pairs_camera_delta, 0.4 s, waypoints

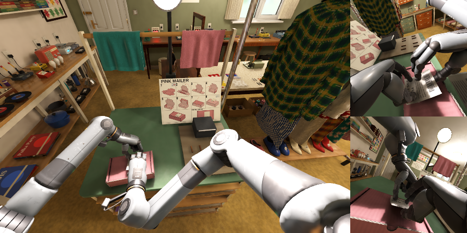R -181 217 595, -24 19 95, 7 -97 21, 30, tips 17 22 124, 25 68 125, 6 68 124, -15 69 121. L -198 195 645, 8 91 40, -92 22 -32, 15, tips 17 -23 123, 25 -67 124, 6 -44 75, -13 -40 67. Base. Head -6 43. Camera 1454, 0 -73 -68

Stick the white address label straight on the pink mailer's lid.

R: position x=-1 y=+0 z=+1 rotation rx=-0.1 ry=+0.0 rz=+0.0 grip=-1 thumb thumb_x=+1 thumb_y=+1 thumb_z=+0 index index_x=+0 index_y=+0 index_z=+1 ring ring_x=+0 ring_y=+0 ring_z=+0 | L: position x=+0 y=+7 z=+5 rotation rx=-0.6 ry=+0.4 rz=-0.4 grip=-1 thumb thumb_x=-1 thumb_y=-2 thumb_z=+1 index index_x=+0 index_y=-1 index_z=+0 middle middle_x=+0 middle_y=+0 middle_z=+0 ring ring_x=+0 ring_y=+0 ring_z=+0 | base forward=+0 left=+0 turn_left=+0.0 | head pan=+0.1 tilt=+0.0
